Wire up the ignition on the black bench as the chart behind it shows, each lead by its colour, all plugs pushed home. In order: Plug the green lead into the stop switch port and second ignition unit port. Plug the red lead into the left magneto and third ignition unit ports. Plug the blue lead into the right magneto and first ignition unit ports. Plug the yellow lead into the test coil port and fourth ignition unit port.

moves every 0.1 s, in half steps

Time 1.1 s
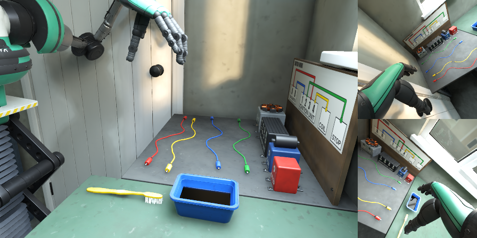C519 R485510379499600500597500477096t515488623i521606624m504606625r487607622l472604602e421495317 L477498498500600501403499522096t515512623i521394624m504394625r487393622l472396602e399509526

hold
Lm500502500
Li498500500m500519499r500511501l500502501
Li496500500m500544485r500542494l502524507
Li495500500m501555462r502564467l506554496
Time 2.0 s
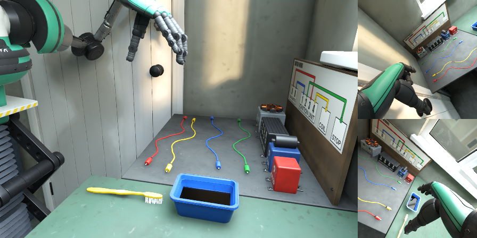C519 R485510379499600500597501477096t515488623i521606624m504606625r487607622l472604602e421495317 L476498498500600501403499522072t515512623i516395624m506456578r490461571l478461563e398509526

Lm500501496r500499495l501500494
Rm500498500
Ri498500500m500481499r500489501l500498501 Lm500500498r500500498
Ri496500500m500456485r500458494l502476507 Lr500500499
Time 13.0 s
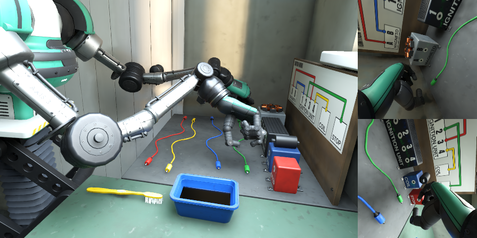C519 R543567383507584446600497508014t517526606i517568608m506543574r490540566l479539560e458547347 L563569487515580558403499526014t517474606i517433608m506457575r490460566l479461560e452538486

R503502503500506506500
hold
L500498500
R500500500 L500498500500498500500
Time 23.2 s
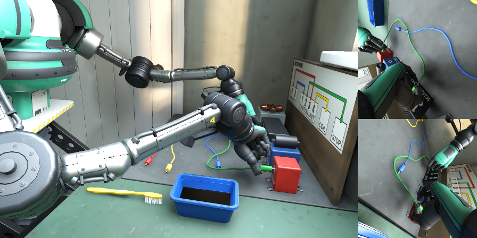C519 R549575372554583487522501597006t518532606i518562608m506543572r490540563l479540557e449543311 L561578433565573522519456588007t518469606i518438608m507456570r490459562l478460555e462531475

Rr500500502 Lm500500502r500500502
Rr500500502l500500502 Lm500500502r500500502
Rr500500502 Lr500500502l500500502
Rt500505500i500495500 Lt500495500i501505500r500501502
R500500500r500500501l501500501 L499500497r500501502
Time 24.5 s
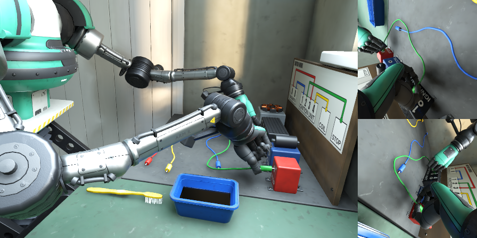C519 R549575372554583487522501597000t518536606i519553608m506543572r490540565l479539559e449543311 L561578433565573522520456588000t518464606i520448608m507456573r490460565l478461558e462531475

Rm500500497r500500497 Lt502480487i503519485m500500497r500500497
Rt501511494i502489493m500500497r500500497l501501498 Lt502484491i503515489m500500497r500500497l501500498
Rt501510495i501490494m500500497l501501498 L501500498t502485492i503514490m500500497r500500497l500500498
R498500499m500500497r500500497l501501498 Lt503483490i504516488m500500497r500500497l500500498
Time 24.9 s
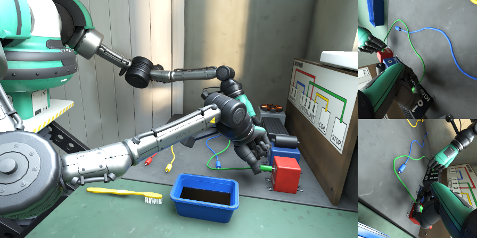C519 R549575372554583487522501597000t518537606i519552608m506543569r490540561l479540556e449543312 L561578433565573522519456588000t517463606i519448608m507456569r490460561l479460555e462532475

Rm500500497r500500497l500500498 Lt503481488i504518486m500500497r500500497l500500498
Rm500500497l500500498 Lt504479487i505520484m500500497l500499498
Rm500500497r500501497l500500498 Lt504478486i505520483m500500497r500499497l500499498
Lm500500497l500499498
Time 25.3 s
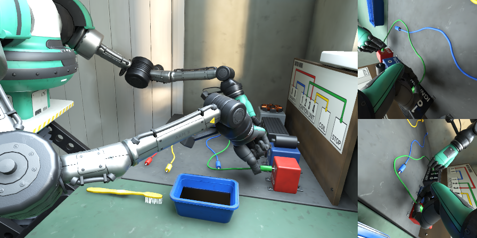C519 R549575372554583487522501597000t518537606i519552608m506543565r490540558l479540553e449543311 L561578433565573522519456588000t517463606i519449609m507456565r490460558l479459553e462532475

Rm500501498l500501498 Lt504478485i505521482m500499498
Lr499499499l500499499
R503498499500502500500m500501499r500501499 L502496496
R503494499 L504494495
R508494497 L509494495501500498500r500498499
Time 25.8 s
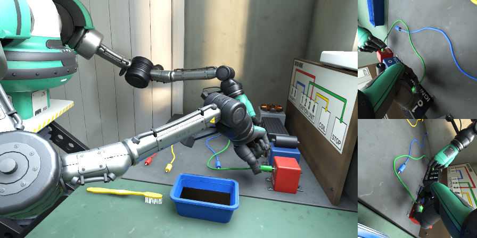C519 R549575372554583486523501597000t518537606i519552608m506544563r490542556l478541551e449543312 L561578433565573522519456588000t517463606i519449609m507455563r490459556l478458551e462531475

R513496495501500498500t502512493i503488492m500501500r499501499 L513494495
R518498493t501515492i503486491 L518496493
R522498490t502517490i504484489 L524496490
R524498489t502518489i504483488r500501500 L525498491
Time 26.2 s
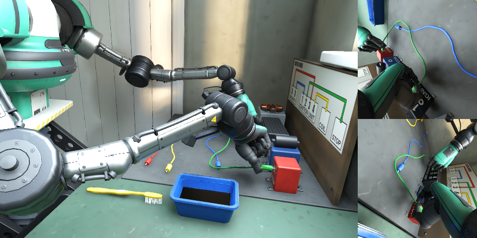C519 R549574372554583486523501597000t518538606i519552608m506545563r490542556l478541551e450543312 L562578433565572523519455587000t518463605i520450607m507455563r490457556l478458551e463530473

R525498487t502520487i504481485 L525498491
R522500490t503521487i505480485 L520498493
Lt502479488i504519485
hold
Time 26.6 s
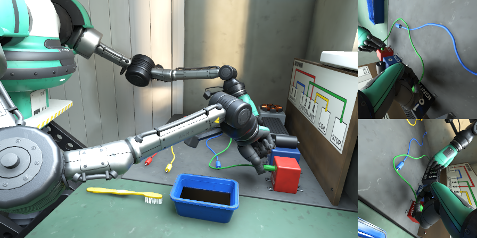C519 R550574371554583488522501598000t518539605i519552607m506545563r490543556l478541551e451542312 L563578433565572523519455588000t518462604i520450607m507455563r490457556l478458551e464530472

R506506496500500500500 L505504498500500500500
hold
R507504494 L508504497
hold
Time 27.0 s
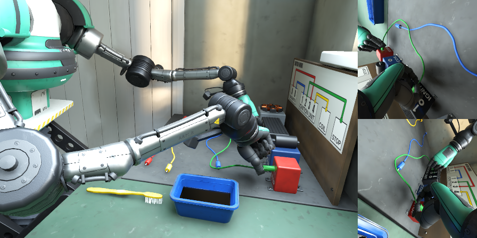C519 R550575371554583488522501598000t518539605i519552608m506545563r490543556l478541551e450542312 L563578433565572523519456588000t518462605i520450607m507455563r490457556l478458551e463530473

hold
R511502494i505480484
R513502495t501514492i503486489m500500502r500499502l500500501 L512502497t502485492i503512490m500500502r500501502l501501501
R514502493t500501498i500501496m500500504r500497504l501497503 Lt500497499i500497498m499500506r500501504l500500503
R514500493t499491501i498514499m500497508r500498505l501497506 L514500497t499508502i498485501m500503508r500503507l500502504
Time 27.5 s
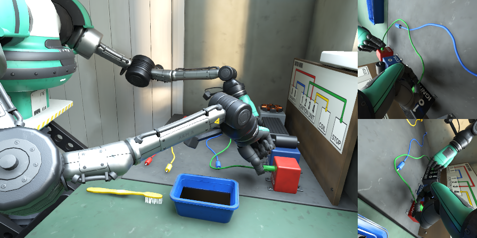C519 R550575370554584487522501598000t519539604i519553607m506545565r490542558l478541552e451542312 L563578433565572523519455588000t518462604i519448606m507455565r490458558l478459552e463530472

R513498495t499488503i498515500m500498508r500499508l501498507 L512500497t499512502i498483501m500501508r500502508l501502507
R508494497t499486504i498515501m500499506r500500506 L506498496t499512502i498484501m500500505l501502505
R503482499t499493501i498512503m500501503r500500504 L500488494t497512503i499492501m500499503l501501504
R495470502502504501500t500498500i498510503m500501502 L493478495t496510502i499499500r500500501
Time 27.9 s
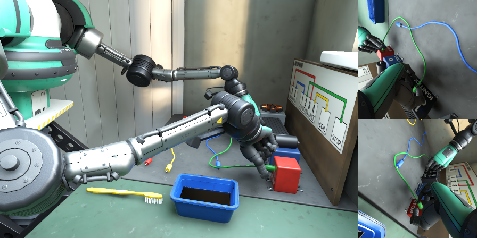C519 R552573370554583487522501598016t517525607i517569607m507543573r490540565l479539559e451542311 L564577431565572523519456588016t518474606i517430607m506456573r490460565l479461559e464530472

R475462509502508501500t500501499i500500501 L481468499497496501500t499502500i500502500m500500501l500500501
R458458513502516501500i500496500 L470458505494492500500t500497500i500502500
R441462516501524498500 L456448516487488499500
R431472521503532499500i500497500 L447450532484482497500
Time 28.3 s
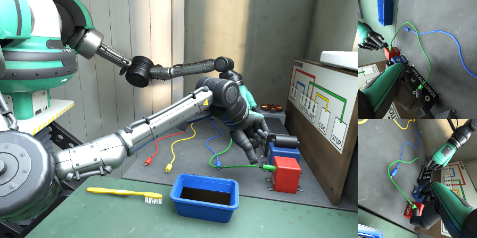C519 R544566372552584483532499595015t517526606i517569608m506544574r490540566l479539559e448543309 L559569432565573522514460590016t517475607i517432608m507456574r490460566l479461560e460532478

R425482525503536499500 L442462549480478496500
R423490528503538499500 L441474562478476495500
R421498528501540498500 L439488572478474495500
R421500528501540498500e460542538 L440496577479472493500
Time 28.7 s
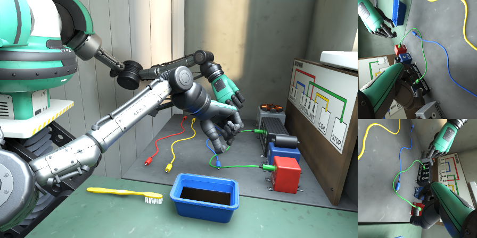C519 R528563377547584473555496584014t517526606i517567608m507544574r490540566l479539559e440549311 L547563444564574522498473596015t517474607i517432608m507456574r490460566l479461560e447537493

R420502529501538498500 L440502581481472494500
R420502529501538498500 L440504581482474492500
R423506528500538500500 L440506581483472493500
R424508526497538501500 L441510579485472494500
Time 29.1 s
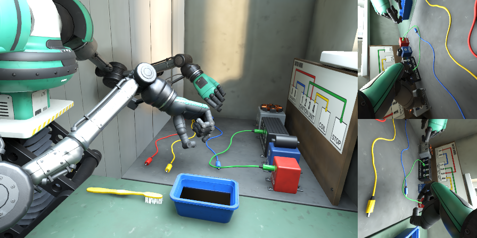C519 R514564381541584464573494568014t517526606i517567608m507544574r490540566l479539559e432556320 L536563458563574524481486597015t517474607i517432608m507456574r490460566l479461560e427539506

R426512527497538501500 L442514580489470495500
R426512527497540501500 L441518577491468496500
R428514526497540503500 L441518577493468497500
R428516526497538503500 L444520576494468498500e412484517
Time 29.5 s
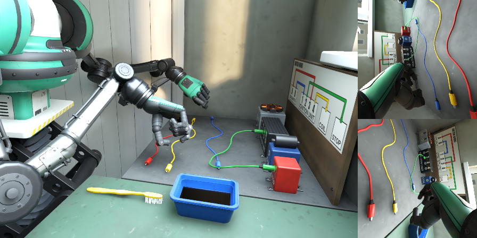C519 R498566386529584454589495546014t517526606i517567608m507544574r490540566l479539559e427561331 L523566474560574531460495591015t517474607i517432608m506456574r490460566l479461560e408535515

R435524525497536503500 L448526572494468498500e421498502
R443530522498536504500 L454534563496468498500
R454536517498534504500 L460540553498470499500
R463534515498532504500 L470538541500474500500
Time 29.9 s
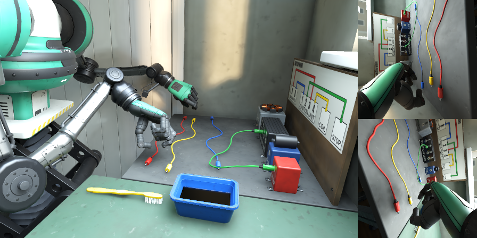C519 R484572391512585448598497519014t517526606i517567608m507544574r490540566l479539559e422564341 L512572490553574541439500579015t517474607i517432608m506456574r490460566l479461560e394536514

R475528509498524504500 L479534528499480502500
R482518506499514502500 L488522519501486503500
R492508503499506502500 L494510508
hold
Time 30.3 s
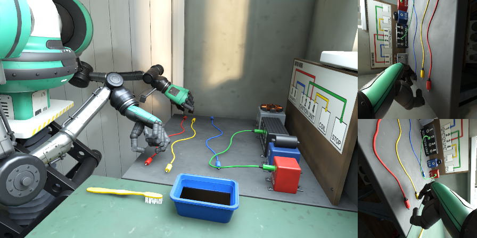C519 R480577392505584447600499507014t517526606i517567608m507544574r490540566l479539559e419564345 L509577494548575546431499573015t517474607i517432608m507456574r490460566l479461560e390539510

hold
R499512502500498500500 L497512501500498500500
R498524506500496500500 L497526503498496499500
R498534506498494499500 L494536504498494499500
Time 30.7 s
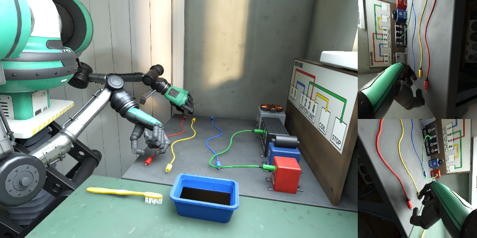C519 R480578393504584446600499507014t517526606i517567608m507544574r490540566l479539559e418564345 L508579494547575547431499572015t517474607i517432608m506456574r490460566l479461560e389540509

R498534506 L497536503
R499530502500496500500 L497530501501498498500
R499520502 L500520500
R500510500
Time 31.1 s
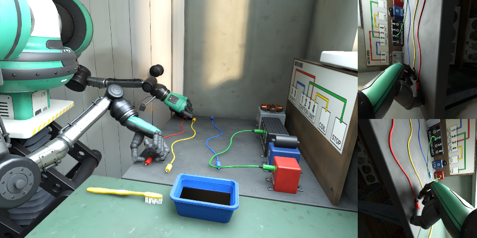C519 R480585394506584446599499510014t517526606i517567608m507544574r490540566l479539559e417565343 L508586495547574547429500570015t517474607i517432608m507456574r490460566l479461560e388542506

L500504500
Lt501501500i500501500
Lt501498499i501504499m500500499r500500499l500500499
Rt500501500i500498500 Lt501494498i501507498m500500497r500500497l500500497
Rt500503500i500495500 Lt502488496i502513495l501500497
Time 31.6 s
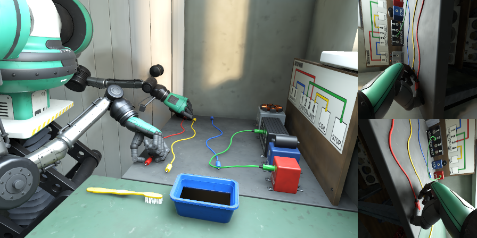C519 R480585394507584446599499510014t517527606i517567607m507544574r490540566l479539559e417565343 L508586495547574547429500570013t516474606i517434607m507456574r490460565l479461559e388543506

Rt500504500 Lt502484494i503515493m500500497r500500497
Lt502486494i502513494m500500497r500500497l501499497
Rt500503500i500496500 Lt502489496i502509497m500500497
Ri500496500 Lt502488494i502511495m500500497r500500497
